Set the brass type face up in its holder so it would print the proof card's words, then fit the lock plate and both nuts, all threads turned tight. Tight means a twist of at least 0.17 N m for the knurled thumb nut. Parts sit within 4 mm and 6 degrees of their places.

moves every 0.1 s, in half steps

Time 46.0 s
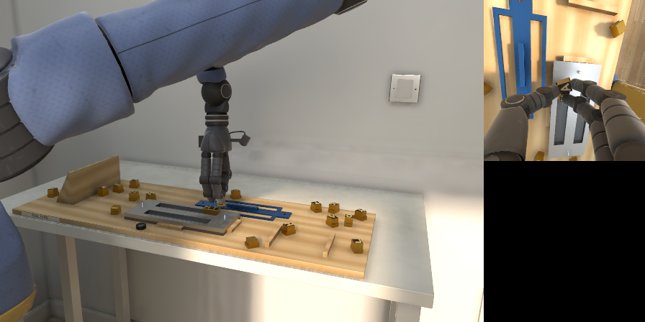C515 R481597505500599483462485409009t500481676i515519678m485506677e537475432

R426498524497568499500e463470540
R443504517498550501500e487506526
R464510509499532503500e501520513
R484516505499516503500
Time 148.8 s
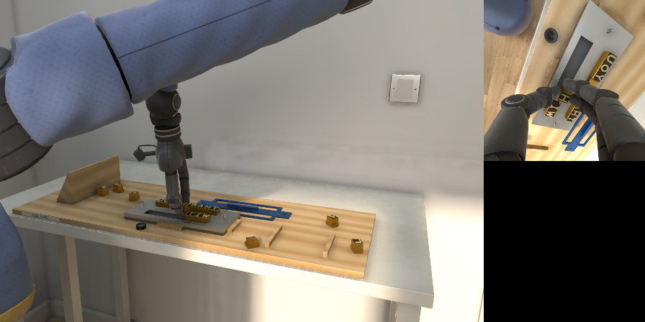C515 R459600495507598517496483598009t500481676i515507676m485519678e539475429

hold
hold
R496498500500500500500
R497502499500502500500
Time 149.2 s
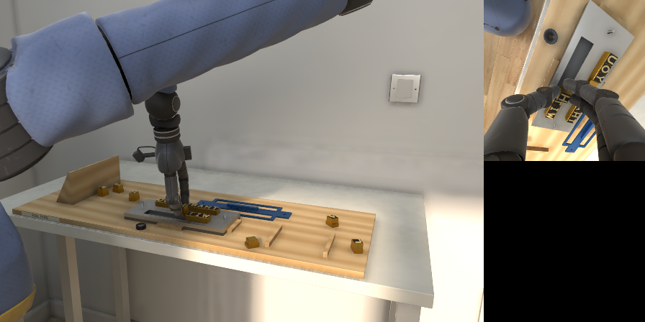C515 R459600495507598517496483598009t500481676i515507676m485519678e539475430

R499506498502504499500
R498506497
R496506498
R496504498
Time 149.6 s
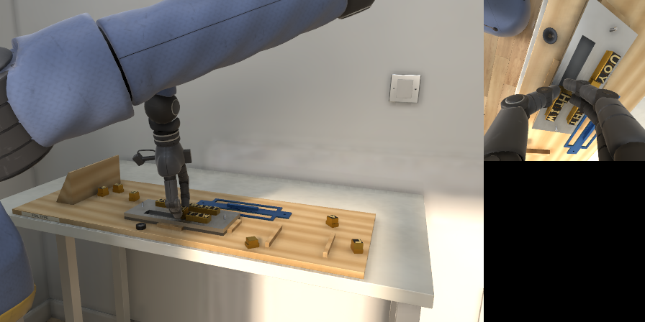C515 R459602495507598518497482598009t500481676i515507676m485519678e539477431

R497502495
R498500497494500501500
R497500499489500504500
R499500503487500505500t500503499m500494497
